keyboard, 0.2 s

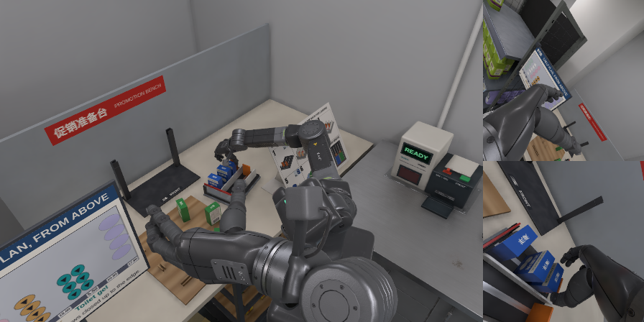R -118 1004 1181, 18 93 31, -87 0 50, 63, tips 15 7 124, 24 85 125, 7 86 126, -10 41 65, -22 39 59. L -77 331 311, -27 18 94, 95 -10 29, 96, tips 15 12 123, 21 -106 124, 4 -106 125, -13 -107 122, -28 -104 102. Base. Camera 1999, -4 65 76, 100 6 0

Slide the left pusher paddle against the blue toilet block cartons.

R> d1 r13 w19 i3 l2 x1 ring 0 0 1
